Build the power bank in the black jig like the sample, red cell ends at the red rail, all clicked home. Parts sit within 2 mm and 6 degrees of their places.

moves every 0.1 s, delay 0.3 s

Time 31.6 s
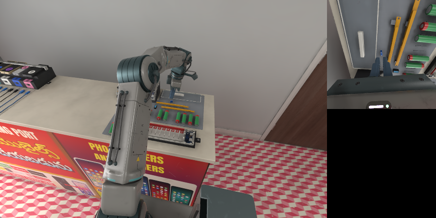C543 R508637424483599501498500400008e482557346 E423542

R500516499
R499518499
R499513500
R500508500
hold
hold
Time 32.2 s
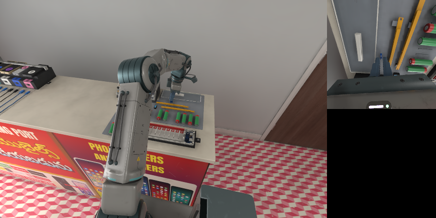C543 R508641423483599500499500400008e482558347 E423542

hold
R499500500500500500492
hold
hold
hold
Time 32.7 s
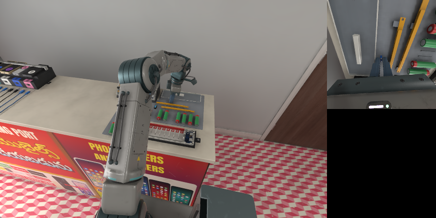C543 R508644423483599500499500400008e482559348 E423542

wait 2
R501492499
R501482497500499500500
R504471487501492499500
R508467474501484499500
R513475456501474498500
R517488444501467497500e506466464
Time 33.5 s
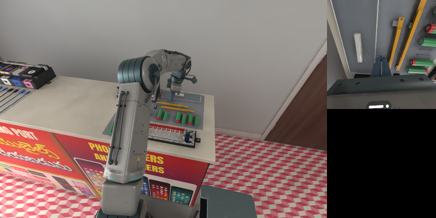C543 R508642423483599500499500400004e482557347 E423542

R518497438500463498500
R519499437500462498500
R519500439499462499500
R518500441499463499500
R516501446498466500500
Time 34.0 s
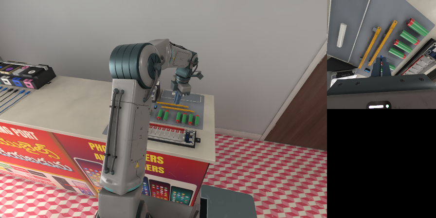C543 R515631401487599495544501410004e484542331 E423542

R515501451498470500500
R513502458498475500500
R511504465498478501500
R508507473499483501500
R506509480499488500500
